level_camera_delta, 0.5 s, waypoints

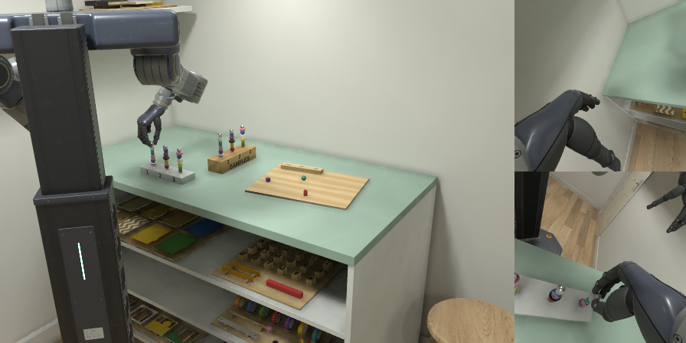R -408 560 1788, 0 100 0, -80 0 -60, 7, tips 15 36 124, 24 58 126, 6 58 125, -10 40 63, -21 39 57. L -723 437 1651, 0 100 0, 17 0 -99, 96, tips 15 12 123, 21 -106 124, 4 -106 125, -13 -107 122, -28 -104 102. Base. Camera 683, -1 36 93, 100 2 0

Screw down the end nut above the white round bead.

R500501499501579500493t501510497i499494498m499494498r500501495l500501496 L500500500 B500500500
